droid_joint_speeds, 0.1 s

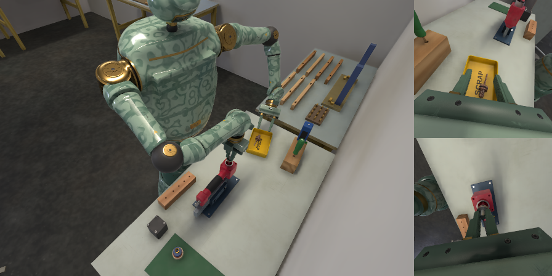R joints 76 8 -95 100 -139 105 -40, 343 27 215, -2 -1 -100, 98 17 -2, 12. L joints 30 82 -89 93 -7 41 -156, 285 368 108, 36 -73 -58, -90 -44 -1, 49. Torso joints 464. Base. Camera 682 -433 968, -48 45 -75, 67 74 2

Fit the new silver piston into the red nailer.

[-0.08, -0.01, -0.05, -0.05, -0.04, -0.08, 0.02, 1.00, 0.31, 0.43, 0.15, 0.57, -0.54, -0.57, 1.56, 0.36, 0.000, 0.000, 0.000, 0.00]
